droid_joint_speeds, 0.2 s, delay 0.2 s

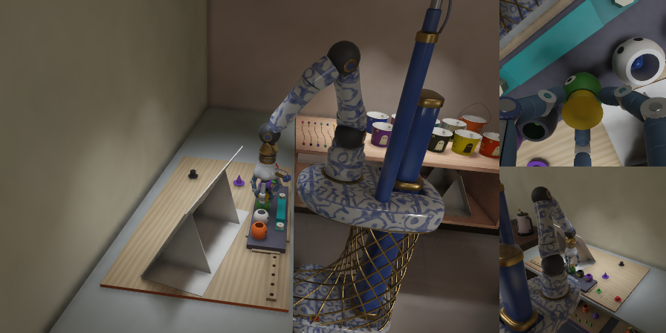R joints -66 26 -44 134 36 32 -33, 350 147 95, 0 0 -100, 90 44 0, 41, tips 0 -29 147, 24 14 147, -26 15 147. Torso joints 556. Base. Camera 309 1219 787, 8 -88 -47, -99 -12 6

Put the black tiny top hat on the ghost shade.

[-0.01, -0.01, -0.02, 0.00, -0.02, 0.01, 0.02, 0.66, 0.000, 0.000, 0.000, 0.000, 0.000, 0.000, 0.000, 0.000, 0.000, 0.000, 0.000, 0.000, 0.00]
